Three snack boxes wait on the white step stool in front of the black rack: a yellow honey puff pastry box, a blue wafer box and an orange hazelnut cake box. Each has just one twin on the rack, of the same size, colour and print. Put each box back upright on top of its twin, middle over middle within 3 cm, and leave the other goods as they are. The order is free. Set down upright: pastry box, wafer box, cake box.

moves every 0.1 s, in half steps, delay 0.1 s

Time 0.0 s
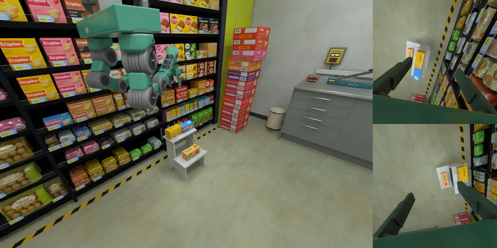C529 R472580544500600500431500572104e452553459 L396601610500600500431500572104e368567525

hold
B501500500
B504498500
B509496501
B514495502
B519494502
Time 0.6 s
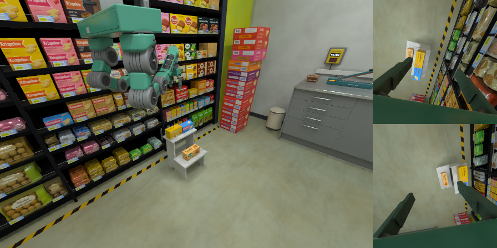C529 R474580545500600500431500572104e456553461 L398601611500600500431500572104e371567526

B523492502
B527490502
B531489503
B535487503
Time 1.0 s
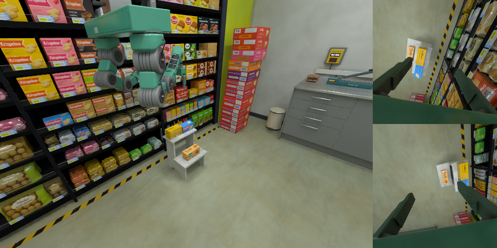C529 R484580551500600500430500572104e467553466 L407601616500600500430500572104e382567531

B539486504
B542485504
B545483504
B549482504
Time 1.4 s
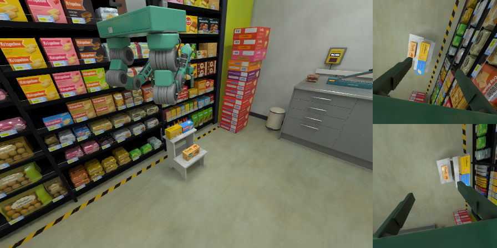C529 R500580559500600500430500571104e485553475 L423601624500600500430500571104e399567539

B552481505
B556480505
B559479506
B561478506
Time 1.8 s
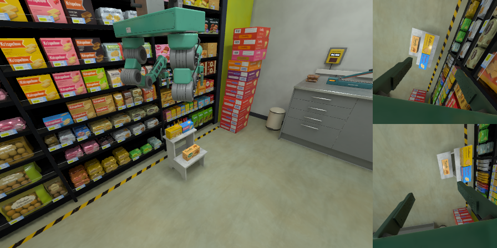C529 R522580571500600500428500570104e509553487 L443601634500600500429500570104e422567549

B563478506
B564477506
B565476506
B567476506
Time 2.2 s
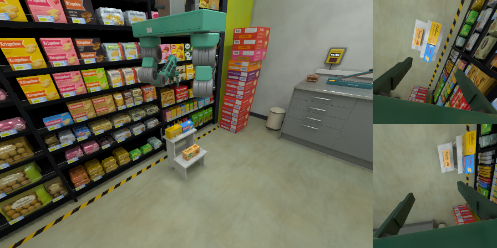C529 R547580585500600500427500569104e536553501 L468601647500600500427500569104e448567562

B569476506
B569475506
B570474507
B570475507
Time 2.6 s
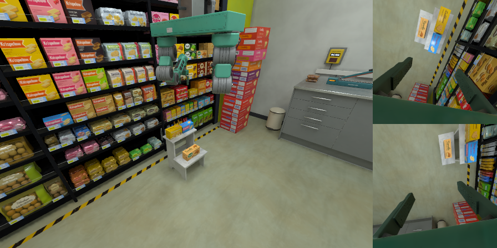C529 R574580601500600500426500567104e565553517 L493601661500600500426500567104e476567576

B569475506
B569475506
B569475506
B568476506
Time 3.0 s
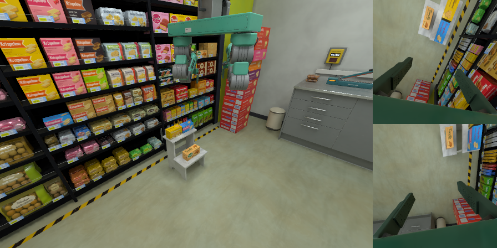C529 R601580617500600500425500566104e594553533 L520601676500600500425500566104e503567591

B565477506
B563477506
B562478506
B559479506
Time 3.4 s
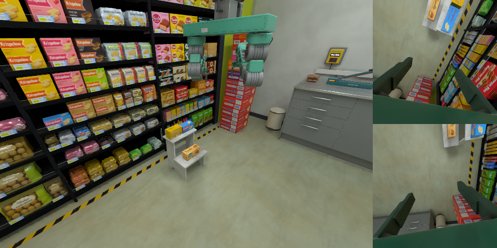C529 R627580634500600500423500564104e620553549 L544601691500600500423500564104e529567605

B557480506
B554480505
B551481504
B548483504
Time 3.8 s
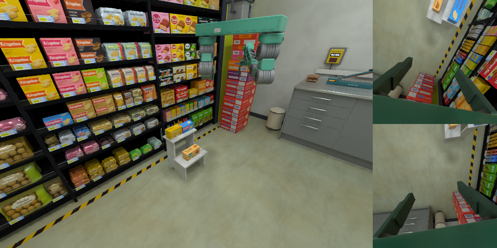C529 R648580648500600500422500563104e643553563 L565601704500600500422500563104e550567617

B545484504
B542485504
B538486504
B533488503
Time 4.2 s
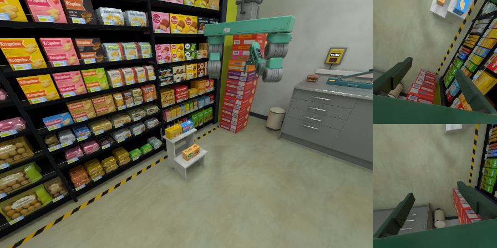C529 R665580660500600500422500562104e660553574 L581601715500600500422500562104e567567627

B530489503
B525491503
B521492502
B517494501
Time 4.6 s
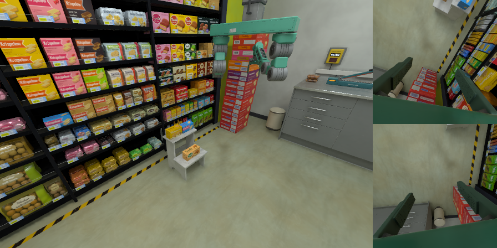C529 R676580667500600500421500561104e670553581 L591601721500600500421500561104e577567633

B513495501
B508497501
B504499500
hold
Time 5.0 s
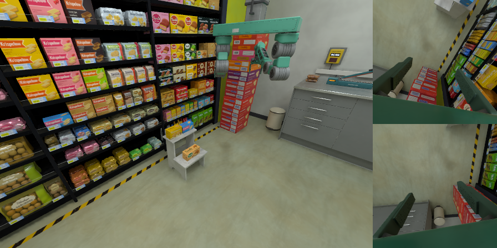C529 R680580670500600500421500561104e674553583 L595601724500600500421500561104e580567635

hold
hold
hold
hold
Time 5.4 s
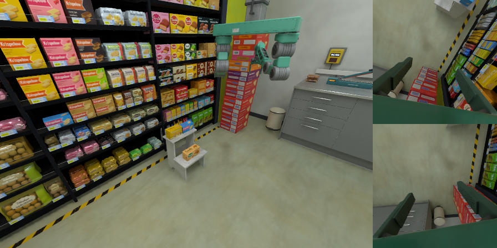C529 R680580670500600500421500561104e674553583 L595601724500600500421500561104e580567635

R500502500 L500502500
R500508500e500508500 L500508500e500508500
R500518500e500518500 L500518500e500518500
R500530500e500530500 L500530500e500530500
R500538500e500538500 L500540500e500538500
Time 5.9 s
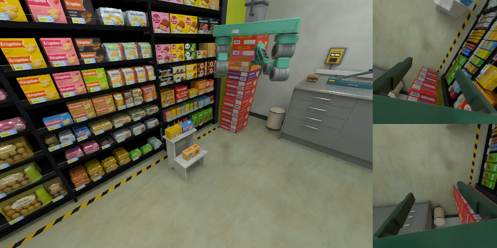C529 R680584670500600500421500561104e674557583 L595604724500600500421500561104e580571635

R500548500e500546500 L500548500e500544500
R500552500e500552500 L500552500e501550498
R500552500e500552500 L500552500e500550500
R500548500e500548500 L500548500e500550500
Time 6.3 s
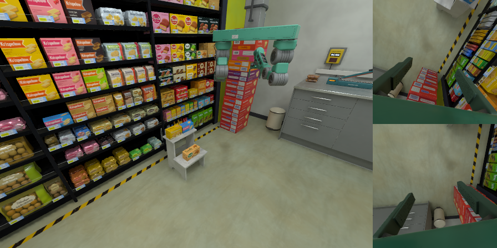C529 R680595670500600500421500561104e674567583 L595615724500600500421500561104e580581635

R500546500e500546500 L500546500e500546500
R500544500e500544500 L500544500e500544500
R500544500e500544500 L500544500e500544500
R500546500e500546500 L500546500e500546500
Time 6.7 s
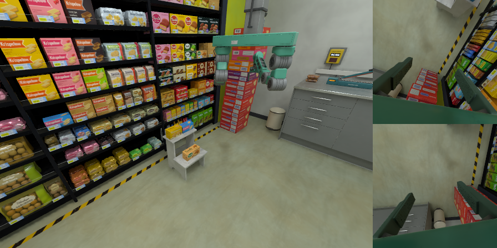C529 R680604670500600500421500561104e674576583 L595625724500600500421500561104e580590635

R500546500e500546500 L500546500e500546500
R500544500e500544500 L500544500e500544500
R500542500e500544500 L500542500e500544500
R500546500e500546500 L500546500e500546500
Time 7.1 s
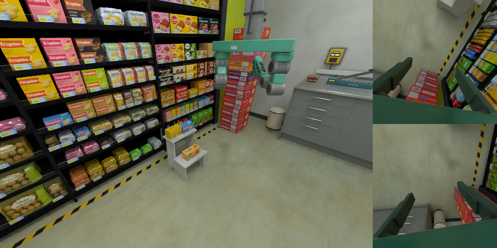C529 R680614670500600500421500561104e674586583 L595634724500600500421500561104e580600635

R500544500e500544500 L500544500e500546500
R500546500e500544500 L500544500e500544500
R500542500e500542500 L500542500e500542500
R500544500e500544500 L500544500e500542500
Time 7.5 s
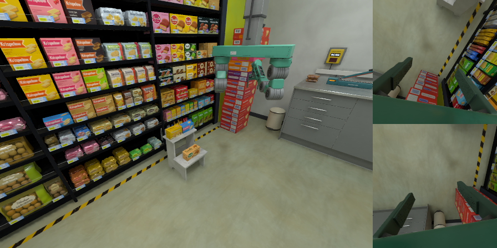C529 R680623670500600500421500561104e674595583 L595643724500600500421500561104e580609635

R500542500e500542500 L500542500e500542500
R500540500e500540500 L500538500e500540500
R500532500e500534500 L500532500e500536500
R500522500e501526503 L500524500e501530503
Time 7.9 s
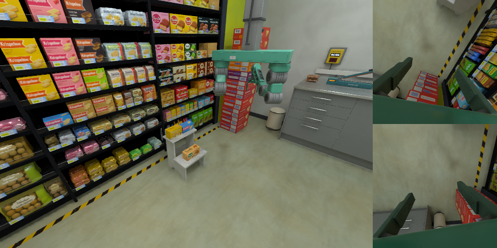C529 R680631670500600500421500561104e674604583 L595652724500600500421500561104e580618635

R500510500e501514503 L500512500e501516503
Re500504500
hold
hold
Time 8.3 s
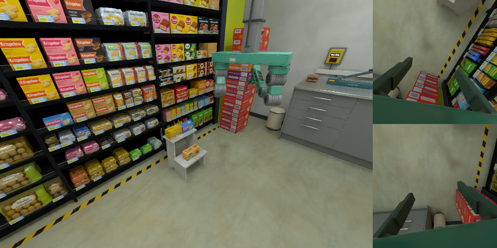C529 R680632670500600500421500561104e674605583 L595653724500600500421500561104e580620636

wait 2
R500502500e500502500 Le500502500
R500508500e500508500 L500508500e500508500
R500518500e500518500 L500518500e500518500
R500530500e500528500 L500530500e500526500
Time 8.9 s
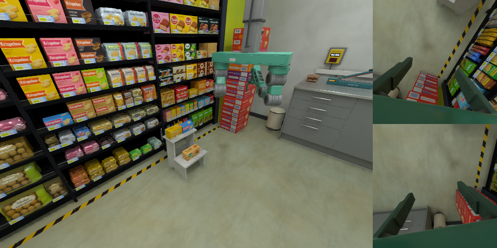C529 R680634670500600500421500561104e674607583 L595654724500600500421500561104e580621636

R500538500e500536500 L500538500e501532498
R500542500e500540500 L500542500e501538498
R498542499e500542500 L501542498e500542500
R500542500e500542500 L500542500e500542500
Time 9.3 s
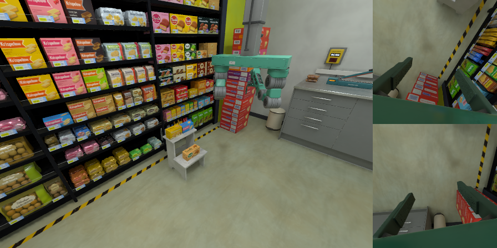C529 R680642670500600500421500561104e674615583 L595662724500600500421500561104e580629635

R500542500e500542500 L500542500e500542500
R500542500e500542500 L500542500e500542500
R500542500e500542500 L500542500e500542500
R500540500e500540500 L500540500e500540500
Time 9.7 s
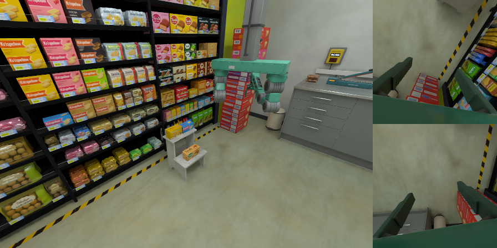C529 R680651670500600500421500561104e674624583 L595671724500600500421500561104e580638635

R500538500e500538500 L500540500e500540500
R500536500e500536500 L500536500e500538500
R500538500e500538500 L500536500e500538500
R500540500e500538500 L500538500e500538500
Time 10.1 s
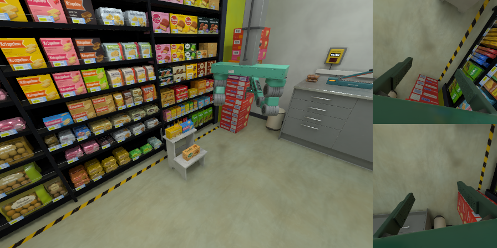C529 R680659670500600500421500561104e674632583 L595679724500600500421500561104e580646635

R500538500e500538500 L500538500e500538500
R500536500e500538500 L500538500e500538500
R500540500e500540500 L500540500e500540500
R500540500e500540500 L500540500e500540500
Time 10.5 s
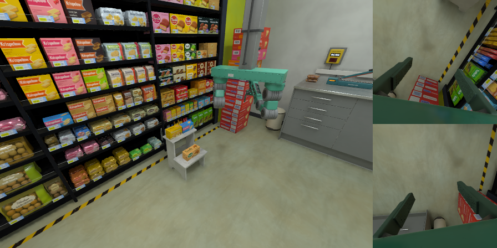C529 R680667670500600500421500561104e674640583 L595687724500600500421500561104e580654635

R500542500e500540500 L500542500e500540500
R500540500e500540500 L500540500e500538500
R500536500e500538500 L500536500e500538500
R500536500e500536500 L500536500e500538500
